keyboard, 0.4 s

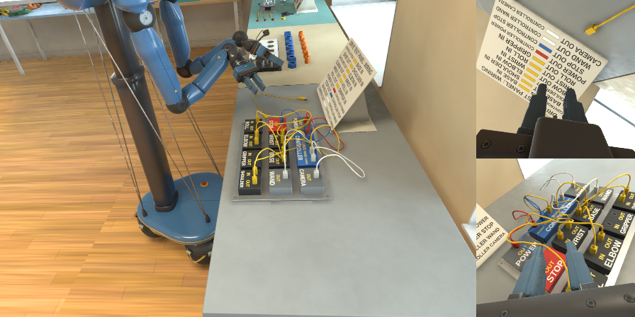R 29 607 1281, 51 50 -70, -81 0 -59, 30. L 146 609 1541, 82 50 -28, 7 40 91, 26. Base. Camera 807, -6 60 80, 100 9 0

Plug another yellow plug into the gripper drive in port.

B -14 79 0.2
